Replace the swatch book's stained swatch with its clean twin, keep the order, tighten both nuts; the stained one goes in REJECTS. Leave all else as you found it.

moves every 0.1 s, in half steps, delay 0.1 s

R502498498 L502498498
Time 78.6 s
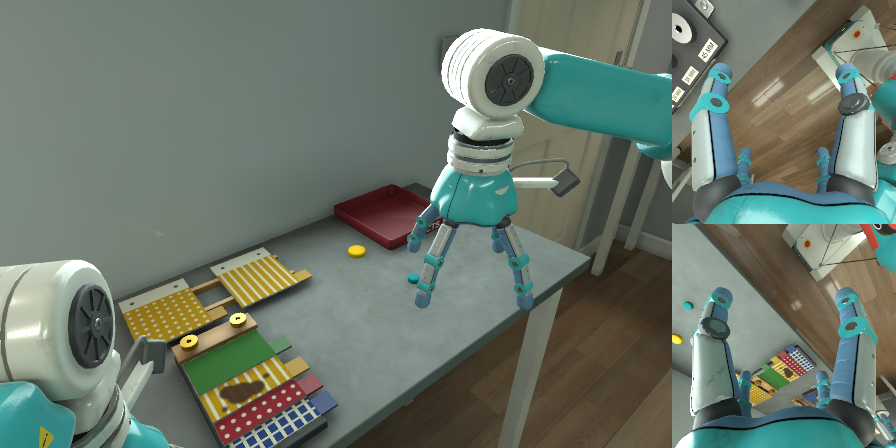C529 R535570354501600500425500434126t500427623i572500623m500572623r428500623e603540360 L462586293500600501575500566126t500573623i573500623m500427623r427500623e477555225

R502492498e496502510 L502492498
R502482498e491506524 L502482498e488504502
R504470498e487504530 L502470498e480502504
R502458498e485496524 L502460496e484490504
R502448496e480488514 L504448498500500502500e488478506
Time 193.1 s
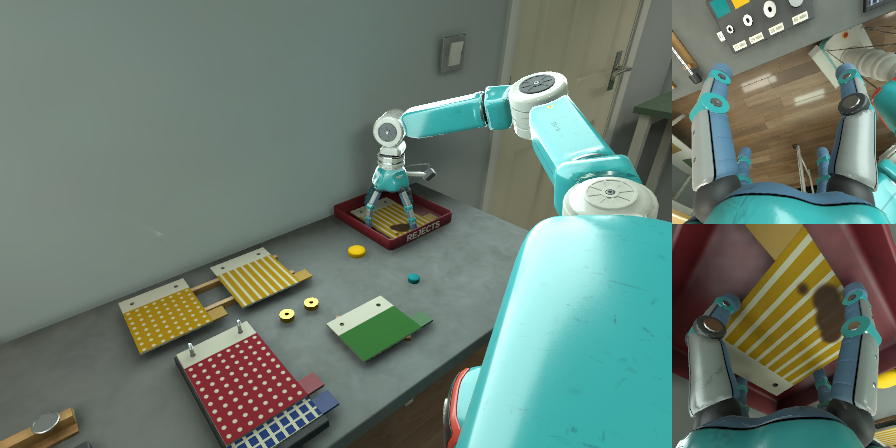C529 R528622481500600500421500439116t500436624i579500621m500564624r420500619e589550448 L426546276500600501547500588126t500573623i573500623m500427623r427500623e458526220

Rt500499500i504500498m500499501r496500498
Rt500496499m500505499
Rt500495498i505500497r495500497
Rt500494498i504500498m500505499
R502498498m500505498r497500498
Rt500497500i502500499r496500497
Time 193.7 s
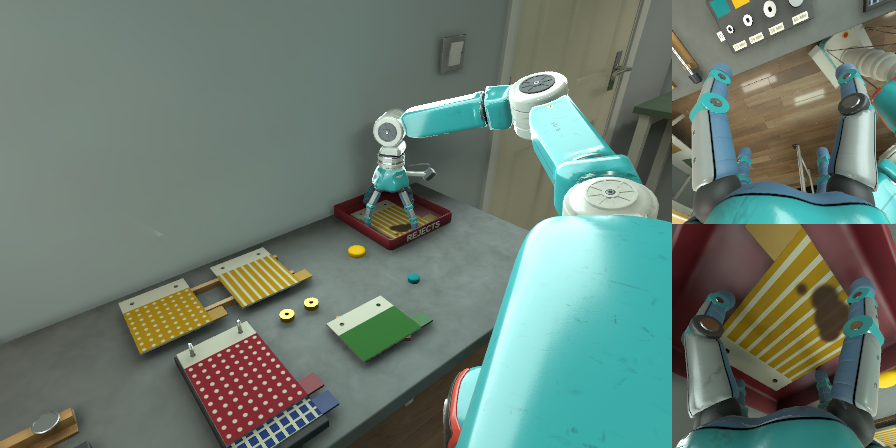C529 R528622481500600500421500439126t500429622i585500618m500570623r415500616e589550448 L426546276500600501547500588126t500573623i573500623m500427623r427500623e458526220

R502498500t500497500i502500499m500504499r496500497
Rt500496499m500502499
Rt500494498m500502500
Rt500495498i502500499m500502500
hold
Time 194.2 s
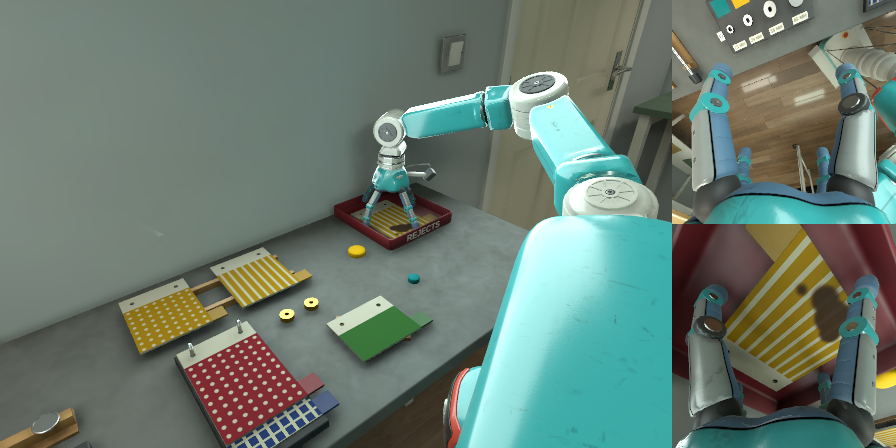C529 R528622481500600500421500439126t500423620i586500617m500574621r411500613e590550448 L426546276500600501547500588126t500573623i573500623m500427623r427500623e458526220

Rt500498499m500503499
R502494500t500498499m500503498
R502476498i502500499m500504498
R500454498
R496430494i502500499m500501500
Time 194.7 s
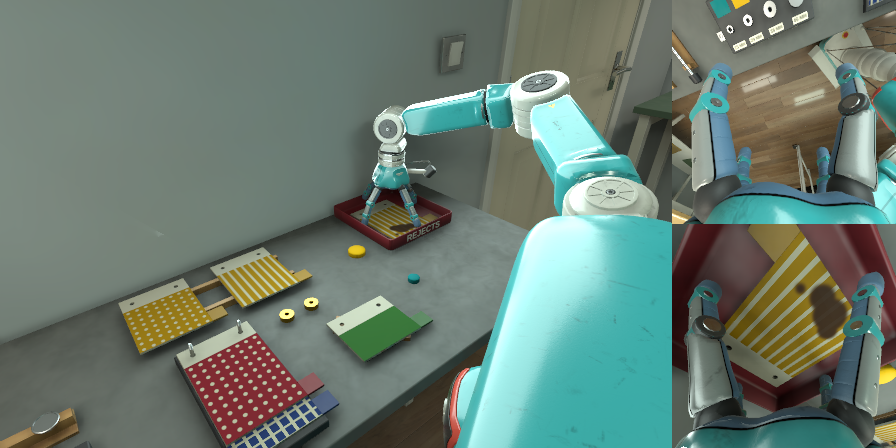C529 R528619481500600500421500439126t500419619i589500615m500579620r411500613e590550448 L426546276500600501547500588126t500573623i573500623m500427623r427500623e458526220

R486420486500502500500m500501500
R459440467m500501500
R435468447i502500499
R423486438e448494499
R421494436i502500499e440494497
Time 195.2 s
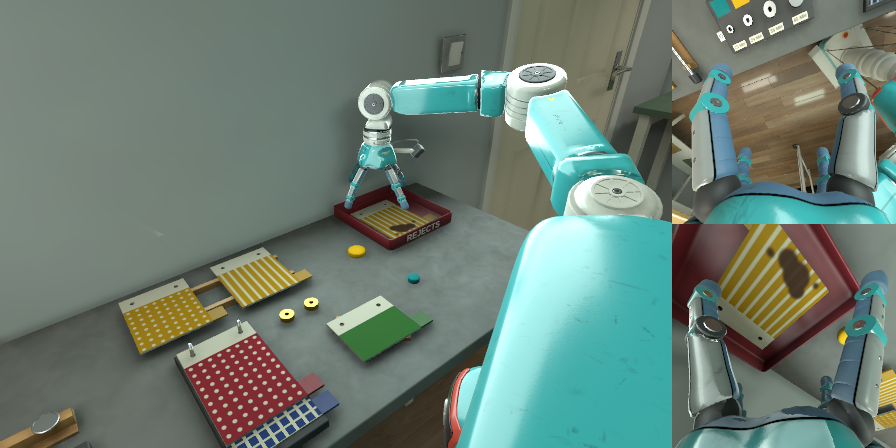C529 R517605473500600500421500439126t500419619i591500613m500581619r411500613e586546447 L426546276500600501547500588126t500573623i573500623m500427623r427500623e458526220

R423496436e438496495
R423498438e436496491
R423498438500502502500
R423496438i501500499
R423496436i501500499
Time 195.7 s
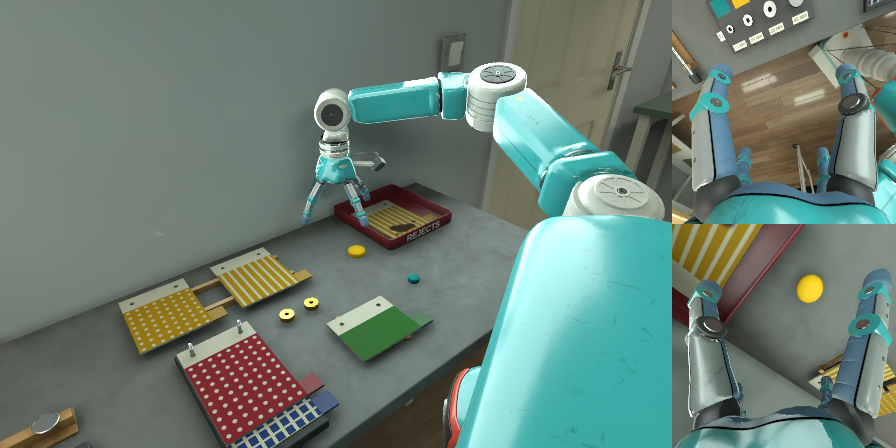C529 R495605455500600501420500440126t500419619i592500612m500581619r411500613e568545445 L426546276500600501547500588126t500573623i573500623m500427623r427500623e458526220

R423498438t500499500
R423498438
R423496436e421500464
R423496436t500498499e421502458
R423498438e421506452
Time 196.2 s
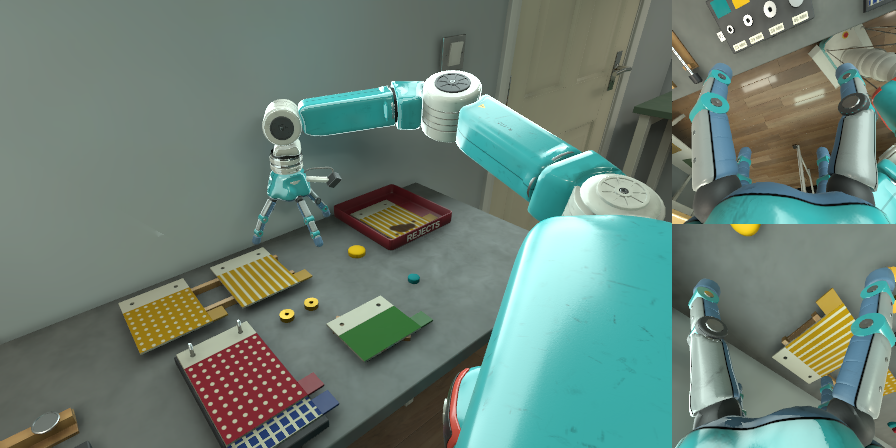C529 R471605437500600501420500440126t500418618i593500612m500581619r411500613e543546436 L426546276499600501547500588126t500573623i573500623m500427623r427500623e458526220

R425504438
R429508442500502500500
R455522463
R484532484
R498522498
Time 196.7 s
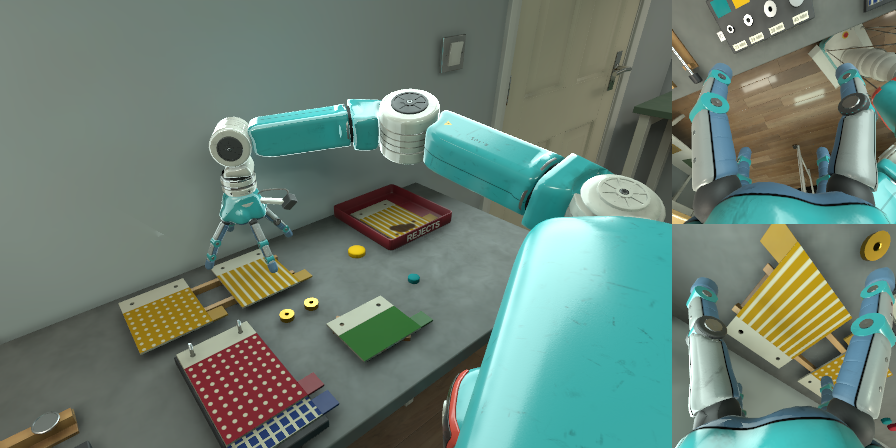C529 R456609425501600501419501441126t500416618i593500612m500581619r411500613e528550425 L426546276500600501547500588126t500573623i573500623m500427623r427500623e458526220

hold
hold
hold
R504510498498500502500t500511506i504500497m500492504r496500497
R504524496
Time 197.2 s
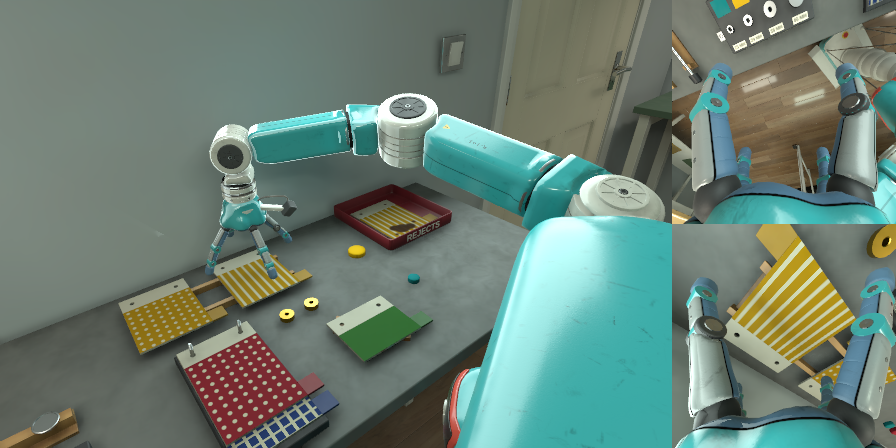C529 R456612425500600500420500441126t500418619i593500611m500580620r410500613e528552425 L426546276500600501547500588126t500573623i573500623m500427623r427500623e458526220

R504532498t500509504
R502532500r497500498
R502528500t500501500
R502518498r498500499
R502508498r498500499
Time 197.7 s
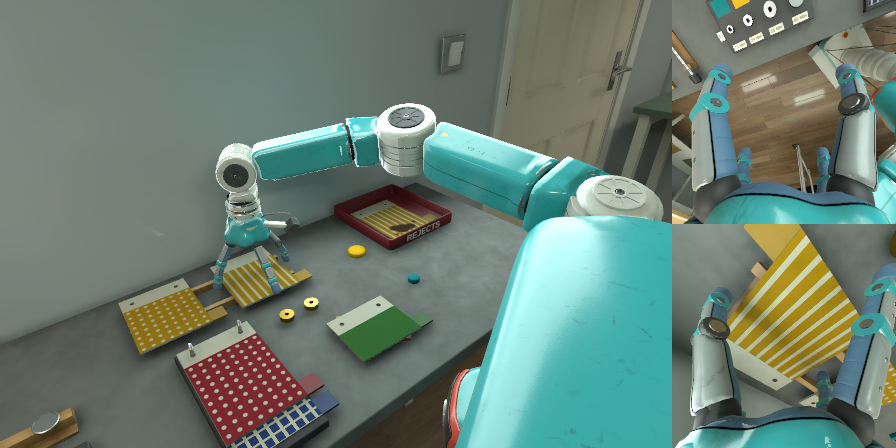C529 R456620424499600500419499441126t500427623i596500608m500573623r405500609e528557426 L426546276500600501547500588126t500573623i573500623m500427623r427500623e458526220

hold
R502498500
hold
Rt500504500m500496500
Rt500512500m500488500
Rt500512500
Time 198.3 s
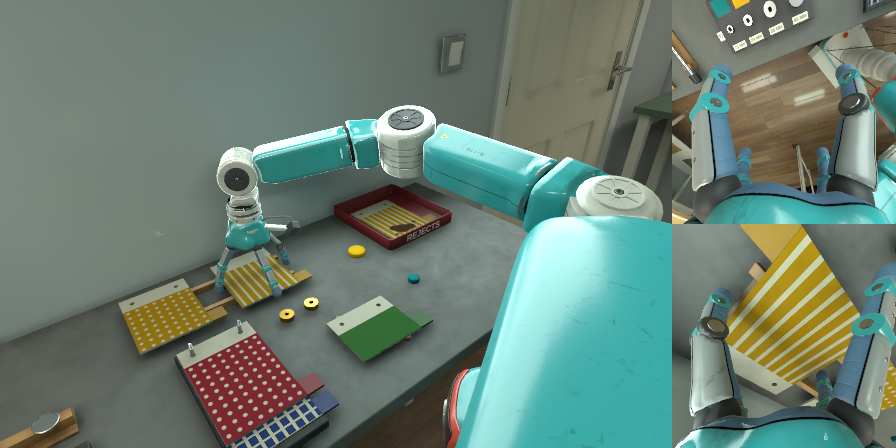C529 R456621424499600500420499441122t500432624i596500608m500568624r404500609e528557426 L426546276500600501547500588126t500573623i573500623m500427623r427500623e458526220

Rt500510499m500490499
Rt500500501m500498501
Rt500502502i498500502m500491503r502500501
Rt500504503i494500505m500488504r505500504
Rt500507502m500487503r507500506
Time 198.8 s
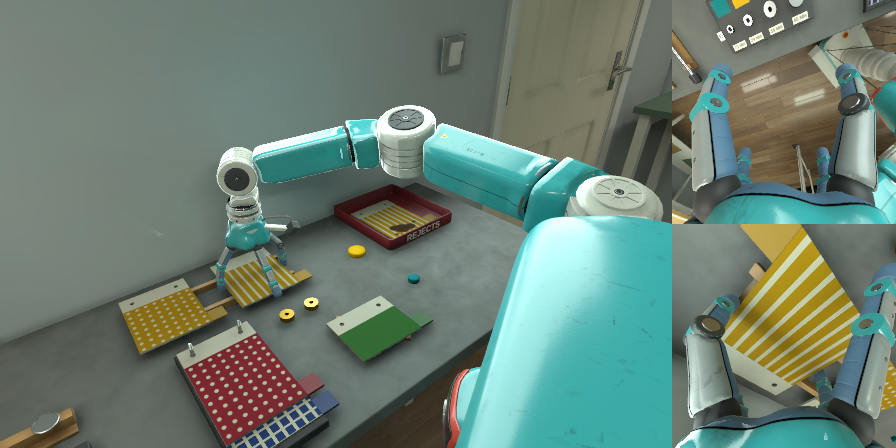C529 R456621424499600500419499441116t500434624i595500610m500564624r408500612e528557426 L426546276500600501547500588126t500573623i573500623m500427623r427500623e458526220

Rt500509501i494500505m500489502r506500504
Ri495500504r504500503
R500494498i495500504
R500482498i495500503r504500503e498488496
R502468498r502500501e500476496
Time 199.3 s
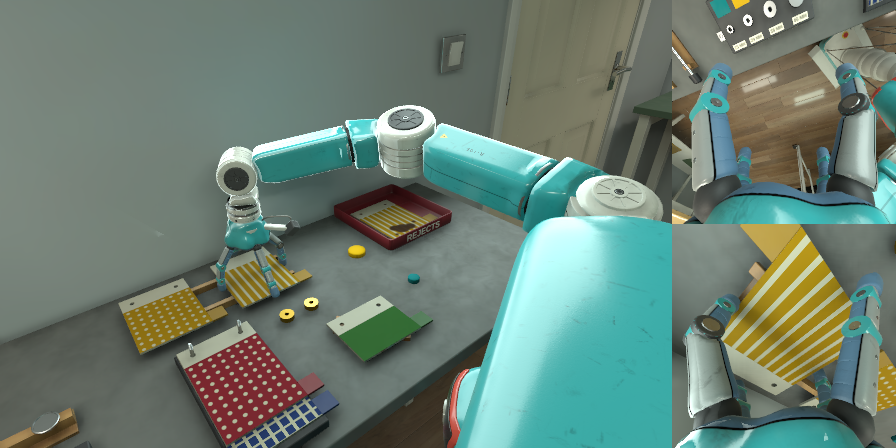C529 R456620424499600500419499441115t500435623i587500616m500564624r414500617e528557426 L426546276500600501547500588126t500573623i573500623m500427623r427500623e458526220

R504446496e502472498
R504430486i496500502m500488501e506466496
R503436454i494500503
R506456420
R506474400500498500500i494500503m500488502
